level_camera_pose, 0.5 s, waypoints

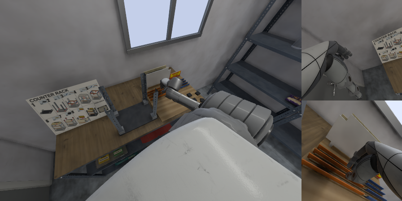R 111 648 614, 2 98 20, -40 -17 90, 13, tips 16 36 134, 24 65 136, 7 65 135, -11 66 132. L -651 158 -9, 0 100 0, 67 0 -74, 104, tips 9 10 133, 25 -112 135, 7 -113 135, -11 -113 131. Base. Head -42 53. Camera 1592, 0 80 60, 100 0 0
R528662404502598520460483590013t500500500i500500500m500500500r500500500 L337540248500600500567500426104t500500500i500500500m500500500r500500500 B500500500 E500500

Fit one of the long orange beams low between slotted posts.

R520670423496599509454490588013 L337539248500600500567500426104
